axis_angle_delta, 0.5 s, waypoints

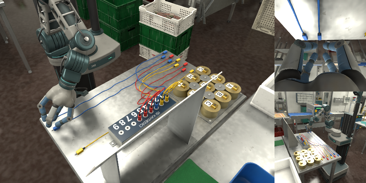R 411 -352 62, -2 -60 -80, 69 -59 42, 31, tips 0 -25 157, 25 0 158, 0 25 157, -25 0 157. Base. Camera 1009 -427 717, -53 46 -71, 66 75 -1

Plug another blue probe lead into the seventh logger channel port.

position: -0.2 0.5 -3.8; rotation: -0.10 0.05 0.99 1.4; gripper: 3.1; thumb: 0.0 0.0 0.0; index: 0.0 0.0 0.0; middle: 0.0 -0.1 0.0; ring: 0.0 0.0 0.0
base: 0.0 0.0 0.0
